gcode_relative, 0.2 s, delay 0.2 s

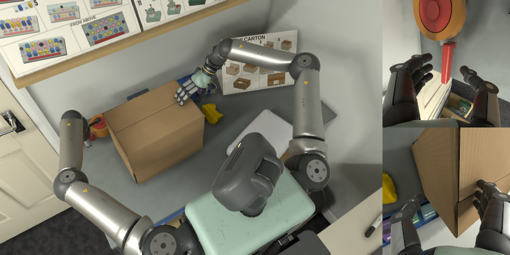R 625 -140 242, -3 55 -83, -6 83 55, 104, tips 0 -56 146, 23 66 146, 0 65 146, -23 65 146. L 779 339 89, 42 4 -91, -90 -10 -42, 56, tips 0 38 145, 23 -36 147, 0 -36 147, -23 -36 147. Camera -100 259 1258, 49 -27 -83, -48 -88 1

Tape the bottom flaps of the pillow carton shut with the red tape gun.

T1 G91 G1 X0.1 Y-0.1 Z-0.6 A0.0 B0.0 C0.0 S90.3
T2 G91 G1 X7.8 Y1.2 Z-17.3 A-0.1 B0.2 C0.0 S55.9
